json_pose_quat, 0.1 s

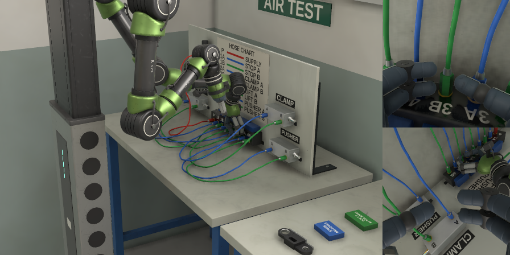R 401 -101 1112, 49 44 -75, 20 78 59, 24, tips 0 -21 129, 12 20 130, -12 20 130. L 581 97 891, 2 -22 -98, 5 98 -22, 18, tips 0 17 128, 12 -18 131, -12 -18 131. Base. Camera -635 -1806 1776, 44 83 -35, 88 -47 -1
{"right": {"position": [0.401, -0.101, 1.112], "rotation": [0.215, 0.177, 0.919, 0.280], "gripper": 0.024, "thumb": [0.000, -0.021, 0.129], "index": [0.012, 0.020, 0.130], "middle": [-0.012, 0.020, 0.130]}, "left": {"position": [0.581, 0.097, 0.891], "rotation": [0.010, 0.022, 0.994, -0.109], "gripper": 0.018, "thumb": [0.000, 0.017, 0.128], "index": [0.012, -0.018, 0.131], "middle": [-0.012, -0.018, 0.131]}, "base": [0.000, 0.000, 0.000]}

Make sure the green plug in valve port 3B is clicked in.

{"right": {"position": [0.402, -0.101, 1.112], "thumb": [0.000, -0.022, 0.129], "index": [0.012, 0.021, 0.131], "middle": [-0.012, 0.021, 0.131]}, "left": {"position": [0.581, 0.097, 0.887], "rotation": [0.010, 0.022, 0.994, -0.110], "gripper": 0.021, "thumb": [0.000, 0.020, 0.130]}}
